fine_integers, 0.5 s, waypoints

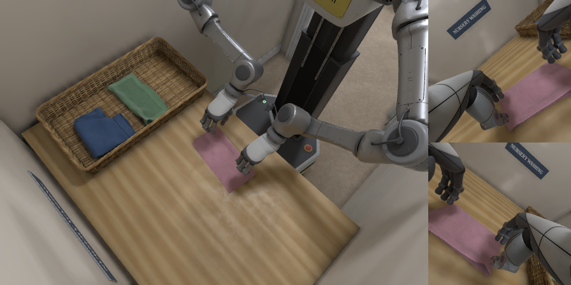R 512 47 81, 5 0 -100, 100 6 5, 35, tips 14 25 134, 25 76 135, 7 76 136, -11 77 132. L 511 220 82, 6 0 -100, -100 1 -6, 35, tips 14 -25 134, 24 -76 136, 6 -76 135, -12 -76 131. Base. Camera 917 476 1089, -31 -34 -89, -80 60 6
51198,4662,8099,21310,22583,614,3491,1436,2499,13410,2498,7603,13539,655,7617,13566,-1135,7661,13176,51100,22034,8165,-21839,22012,-601,3500,1433,-2491,13436,2441,-7635,13563,627,-7586,13525,-1159,-7632,13104,0,0,0

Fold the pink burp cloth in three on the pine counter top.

52573,5896,8074,21309,22583,620,3478,1404,2515,13408,2495,7603,13536,588,7646,13515,-1131,7582,13173,52497,23316,8159,-21837,22007,-603,3496,1439,-2500,13437,2418,-7665,13556,630,-7593,13522,-1153,-7566,13168,-1244,-1119,0
